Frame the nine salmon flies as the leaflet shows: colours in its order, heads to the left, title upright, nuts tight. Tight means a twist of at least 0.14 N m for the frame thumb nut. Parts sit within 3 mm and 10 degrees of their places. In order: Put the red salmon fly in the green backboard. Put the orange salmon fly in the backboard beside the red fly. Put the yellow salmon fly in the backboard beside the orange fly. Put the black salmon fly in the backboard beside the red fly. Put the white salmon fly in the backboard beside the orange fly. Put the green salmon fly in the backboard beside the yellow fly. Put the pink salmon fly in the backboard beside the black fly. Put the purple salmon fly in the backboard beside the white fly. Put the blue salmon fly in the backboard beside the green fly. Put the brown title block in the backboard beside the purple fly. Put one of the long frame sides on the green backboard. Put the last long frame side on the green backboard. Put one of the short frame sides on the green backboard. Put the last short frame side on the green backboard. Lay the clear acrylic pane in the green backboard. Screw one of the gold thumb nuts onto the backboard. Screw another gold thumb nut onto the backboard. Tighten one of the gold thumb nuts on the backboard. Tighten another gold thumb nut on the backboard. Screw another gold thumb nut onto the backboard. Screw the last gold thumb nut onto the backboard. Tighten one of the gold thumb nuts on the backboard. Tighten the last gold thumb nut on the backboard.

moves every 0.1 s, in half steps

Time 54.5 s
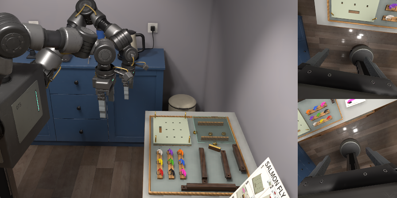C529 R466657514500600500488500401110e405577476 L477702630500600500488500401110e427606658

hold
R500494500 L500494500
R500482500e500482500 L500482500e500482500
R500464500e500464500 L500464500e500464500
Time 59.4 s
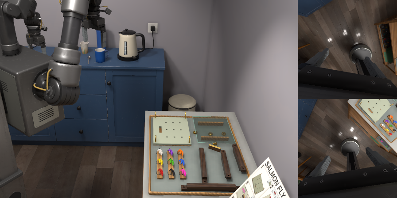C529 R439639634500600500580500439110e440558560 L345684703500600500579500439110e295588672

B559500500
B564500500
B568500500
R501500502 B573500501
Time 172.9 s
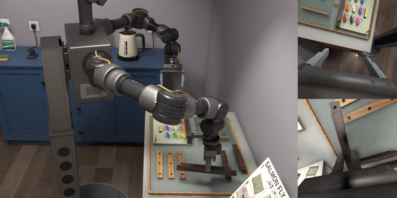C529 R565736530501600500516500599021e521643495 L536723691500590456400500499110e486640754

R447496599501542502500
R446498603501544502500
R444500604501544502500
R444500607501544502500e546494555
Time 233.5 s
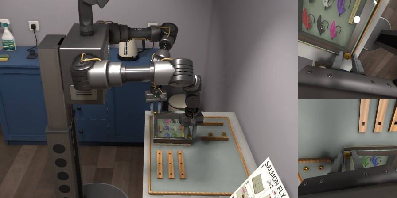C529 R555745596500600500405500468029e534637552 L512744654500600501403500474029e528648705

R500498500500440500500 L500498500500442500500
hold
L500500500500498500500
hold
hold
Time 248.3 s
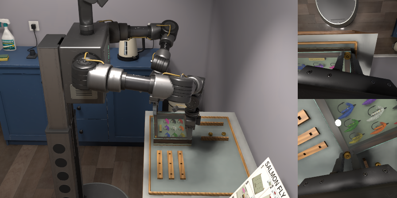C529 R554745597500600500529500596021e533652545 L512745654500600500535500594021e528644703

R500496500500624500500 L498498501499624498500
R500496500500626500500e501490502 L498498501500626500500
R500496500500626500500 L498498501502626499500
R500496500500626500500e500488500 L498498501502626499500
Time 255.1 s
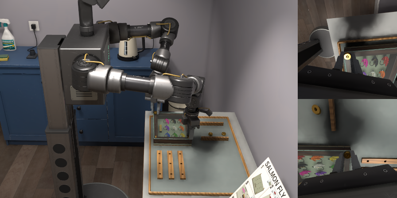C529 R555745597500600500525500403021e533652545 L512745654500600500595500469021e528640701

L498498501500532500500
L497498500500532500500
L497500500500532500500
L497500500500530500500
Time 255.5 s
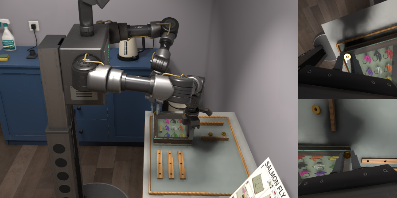C529 R555745597500600500525500403021e533652545 L512745654500600500586500450021e528640701

L497500500500528500500
L497500500500526500500
L497500500500526500500e502492496
L498500501500524500500
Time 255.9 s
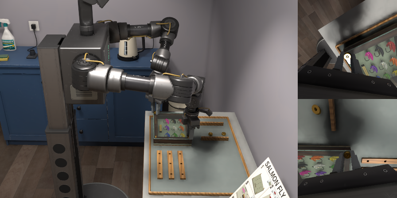C529 R555745597500600500525500403021e533652545 L512745654500600500575500434021e528639700

L498500501501524502500
L498500501500522500500
L498500501500522500500
L498498501500520500500
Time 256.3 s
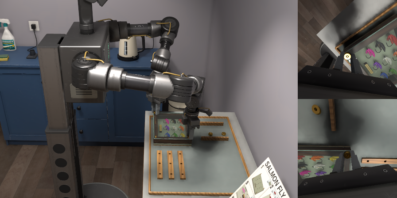C529 R555745597500600500525500403021e533651545 L512745654500600500564500423020e529638700

L498498501500520500500
L498498501500518500500
L498500501500516500500
L498500501500516500500
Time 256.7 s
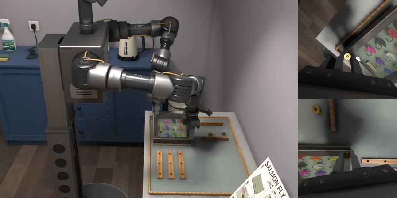C529 R555745597500600500525500403021e533651545 L512745654500600500555500417020e529638700

L498500501500516500500
L500500503500514500500
L500500503500512500500
hold
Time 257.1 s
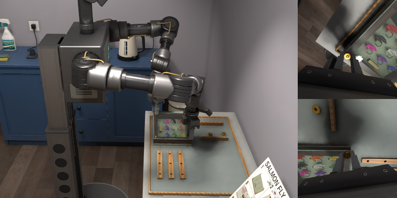C529 R555745597500600500525500403021e533651545 L512745654500600499547500412021e529638700

hold
hold
R499498498500508500500
R499498498500514500500
R500498500500516500500
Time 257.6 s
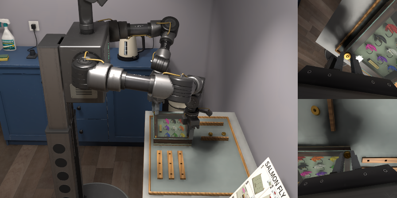C529 R555745596500600500522500402021e533652545 L512745654500600499547500412021e529638700

R500498500500516500500
R500500500500518500500
R500500500500518500500
R500500500500518500500
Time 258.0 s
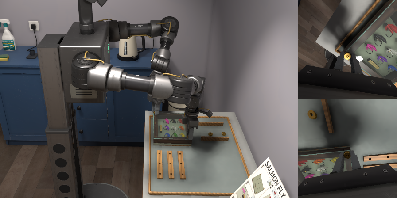C529 R555745597500600500513500401021e533652545 L512745654500600499547500412021e529638700

R499500498500518500500
R499500498500518500500
R499500498500518500500
R500500500500518500500
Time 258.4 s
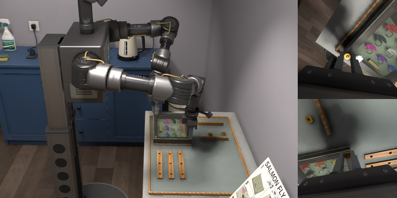C529 R555745597500600500500500400021e533653545 L512745654500600499547500412021e529638700

R500500500500516500500
R500500500500510500500
hold
R500500500500502500500
hold
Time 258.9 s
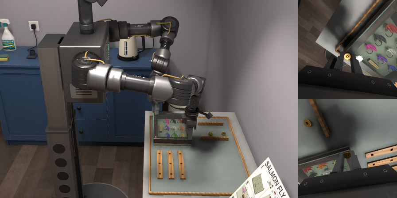C529 R555745597500600500493500400021e533654545 L512745654500600499547500412021e529638700

hold
R500500500500502500510 L498498501500500500510
hold
hold
hold
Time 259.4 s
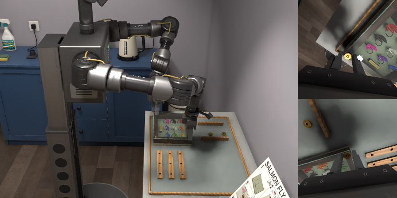C529 R555745596500600500492500400031e533654545 L512745654500600499547500412031e529638700

hold
L502500499
R500490500 L502492499
R500474500 L500476500
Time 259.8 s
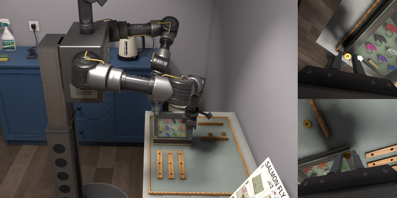C529 R555745596500600500492500400031e533654545 L512745654500600499547500412031e528638700

R500462500 L500464500
R497462500e503466497 L498462501
R497472500e503466500 L500472500
L500486500
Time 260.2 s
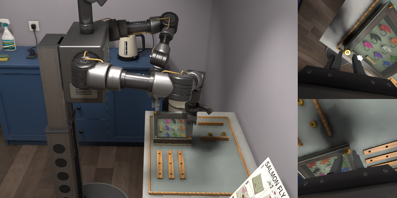C529 R554738597500600500492500400031e533648544 L512738654500600499547499412031e528632701

R500496500 L500496500
hold
hold
B500500499
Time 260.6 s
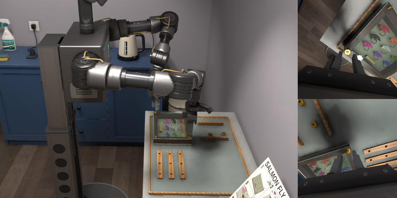C529 R555737597500600500492500400031e533647544 L512738654500600499547500412031e528631701

B500500491
B500500477
R500500497 B500500460
R499502493 L500500494 B500500445
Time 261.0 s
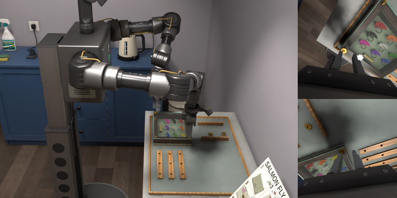C529 R553737589500600500486500401031e529647538 L514738649500600499542499409031e532631694

B500500434
R499500496 B500500427
R499498498 B500500426
B500500429
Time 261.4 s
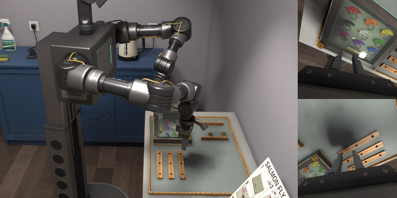C529 R544738562500600500467500406031e510647517 L518738629499600500523500403031e545632670

B500500437
B500500448
B500500463
R501500504 B500500480
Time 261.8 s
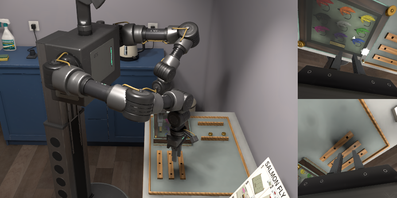C529 R534737544500600500453500412031e493647505 L518738614499600500508500400031e551632651

L501500504500500500500
R502500506
L501500504
hold
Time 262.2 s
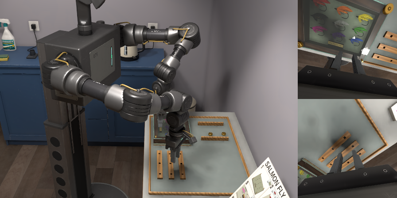C529 R533737544500600500452500412031e492647504 L518738613499600500507500400031e551631649

hold
hold
hold
L501500502
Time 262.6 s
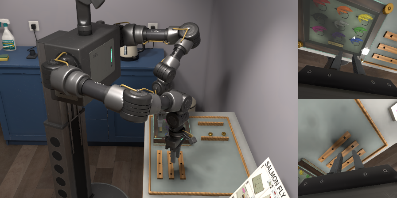C529 R533738543500600500452500412031e492647504 L518738613499600500507500400031e551631649

L507500502500498500500
L515500503500492500500
L531500503500486500500
L548500504500480500503
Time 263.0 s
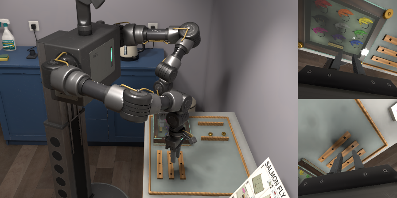C529 R533738543500600500452500412031e492647504 L520738614499600500510500400031e552631652

L569500507500472500500
L584500510500464500500
L600500510500456500500
L611500511500452500500
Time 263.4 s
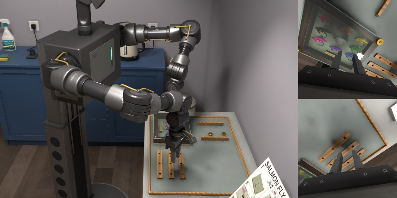C529 R533738543500600500452500412031e492647504 L536738615499600500534500406034e554631661

L615500513502450499500
L615500513502452499500e502498524
L616498510500452497500
L616500510499452498500
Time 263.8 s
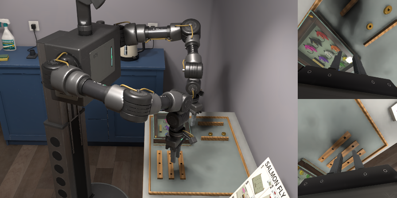C529 R533738544500600500452500412031e492647504 L556738617499600500559501419034e554632666

L607508512499454498500
L594520512500458500500
L577540508502466499500
L562558505502474499500
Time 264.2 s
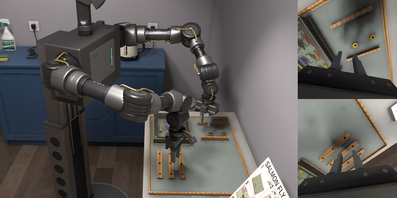C529 R533737544500600500452500412031e492647504 L578741620499600500582501443034e555637665

L541556502500482497500e500564484
L527540501499488498500
L511520501
hold
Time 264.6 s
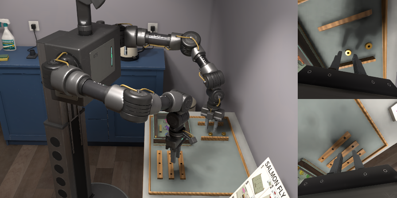C529 R533738543500600500452500412031e492647504 L584750620499600500587501451034e554647662

hold
hold
L500500500
hold
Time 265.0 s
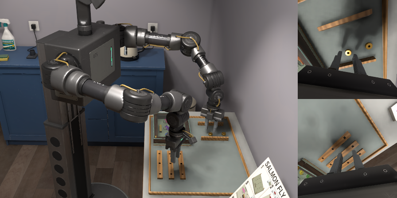C529 R533738543500600500452500412031e492647504 L584750620500600500587500451034e554647663

hold
hold
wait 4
R500502500
hold
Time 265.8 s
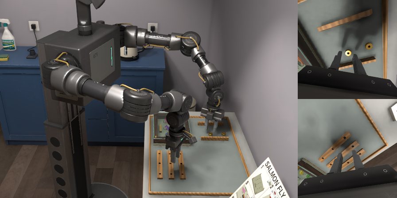C529 R533738543500600500452500412031e492647504 L584750620500600500587500451034e554647663

hold
hold
L502514499
L505528496502500499500
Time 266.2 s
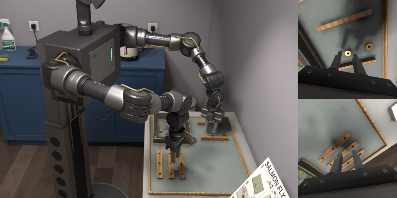C529 R533738543500600500452500412031e492648504 L585752620500600500587500451034e554647662

L503534497
L502528499
L500516500
hold
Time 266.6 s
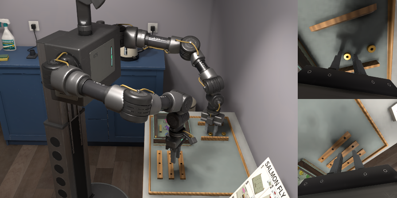C529 R533738543500600500452500412031e492648504 L585756620500600501587500451034e554651660

hold
L500500500500500500466
hold
hold
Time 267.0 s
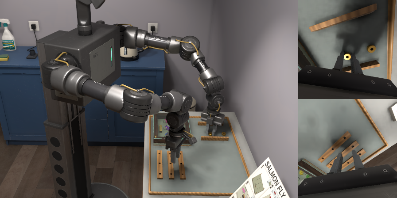C529 R533738543500600500452500412031e492648504 L585756620500600501587500451021e553652660

hold
L497498500
L492488496
L483472496
L468444490500502500500
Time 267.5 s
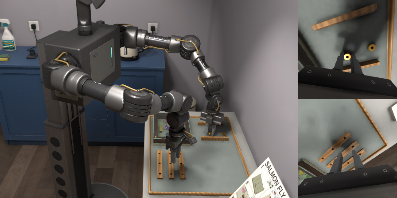C529 R533738543500600500452500412031e492648504 L584754619500600500587500451021e554650661

L450422484500504500500
R497498500 L430414478500504500500
L412422472501506502500
L396446467501506502500
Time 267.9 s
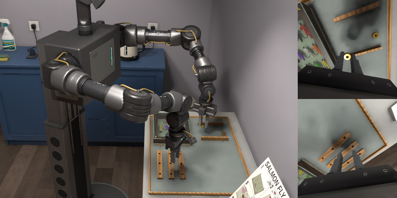C529 R533738543500600500452500412031e492647504 L574741616501600500586499449021e555638665

L388470463500506503500
L384490464500506503500
L384498464501506502500
L381502464501506502500
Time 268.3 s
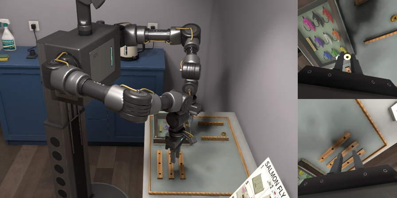C529 R533738543500600500452500412031e492647504 L549735608500600500584500445021e554637661

L383500463500506500500
L385500463500508500500e487504435
L391500464500508500500e482502426
L402500470
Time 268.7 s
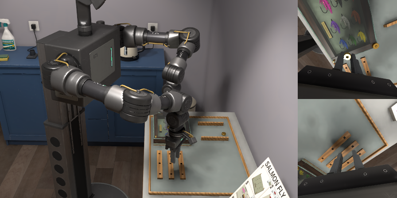C529 R533738543500600500452500412031e492648504 L527736601501600500581499441021e551638648

L418498474500504503500
L436500483500504503500
L454500486
L475500492
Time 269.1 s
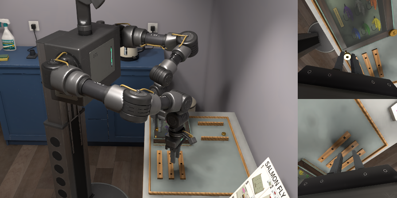C529 R533738543500600500452500412031e492647504 L514735597500600500579500439021e548639639

L488500495
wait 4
L498500501
hold
hold
